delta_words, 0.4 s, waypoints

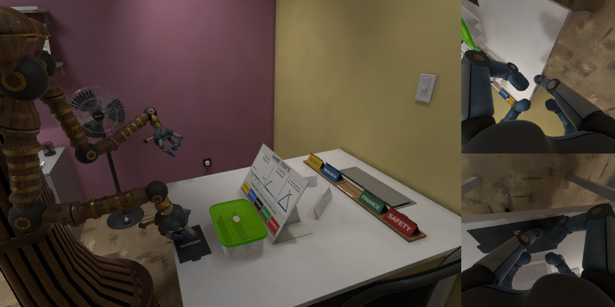R -260 795 893, 13 96 24, 45 -27 85, 15, tips 0 0 179, 35 0 132, 0 34 132, -34 0 132. L -370 659 1442, 47 80 -38, -86 51 0, 15, tips 0 0 179, 35 0 132, 0 -35 132, -34 0 132. Base. Camera 814, -2 42 91, 100 5 0

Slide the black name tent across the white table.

R left 23 down 4 away 70 tipaway 0 open 6t500493503i500500500m500500500r500500500 L right 0 tipaway 0 open 1t500500500i500500500m500500500r500500501 B500500500
